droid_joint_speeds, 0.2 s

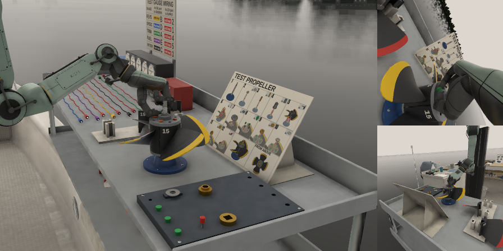R joints -16 -2 115 -35 -72 5, 576 10 1048, 15 -47 -87, 99 3 16, 1, tips 22 41 128, 25 68 130, 8 54 76, -13 52 67. Torso joints 832. Base. Camera 69 -1185 1466, 43 84 -33, 89 -45 1

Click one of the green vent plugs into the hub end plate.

[0.00, 0.00, 0.00, 0.00, 0.00, 0.00, 1.00, -0.003, -0.011, 0.009, -0.003, 0.010, 0.009, 0.000, 0.000, 0.000, 0.000, 0.000, 0.000, 0.000, 0.000, 0.000, 0.00]
